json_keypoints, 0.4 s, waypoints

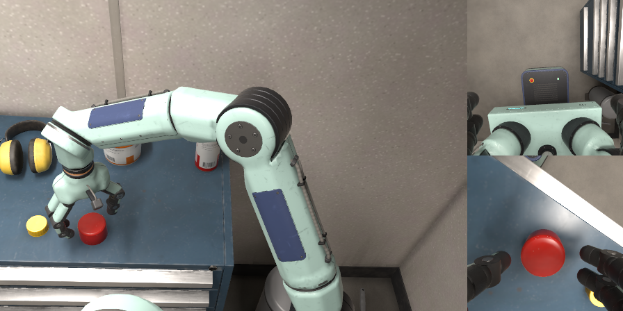R 528 -507 75, 0 0 -100, 87 50 0, 82, tips 0 -53 177, 15 51 178, -15 52 178. L 368 -15 358, 0 0 -100, 0 -100 0, 152, tips 0 92 177, 15 -91 178, -15 -91 178. Camera 328 93 1000, -11 -65 -75, -99 4 12
{"right": {"points": [527.6, -507.2, 195.1, 483.4, -533.0, 75.0, 572.1, -481.6, 75.1], "thumb": [0.0, -53.4, 177.1], "index": [15.2, 51.4, 177.9], "middle": [-15.2, 51.7, 177.9]}, "left": {"points": [368.3, -14.6, 478.2, 368.2, -100.8, 358.2, 368.3, 71.5, 358.2], "thumb": [0.0, 92.0, 176.6], "index": [15.2, -90.6, 178.0], "middle": [-15.2, -90.6, 178.0]}}

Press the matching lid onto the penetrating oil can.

{"right": {"points": [527.7, -507.7, 156.4, 487.8, -531.2, 36.3, 568.4, -484.5, 36.5], "thumb": [0.0, -48.9, 176.2], "index": [15.2, 48.3, 177.9], "middle": [-15.2, 47.8, 177.9]}, "left": {"points": [368.1, -14.6, 478.2, 368.0, -100.7, 358.2, 368.1, 71.6, 358.2]}}
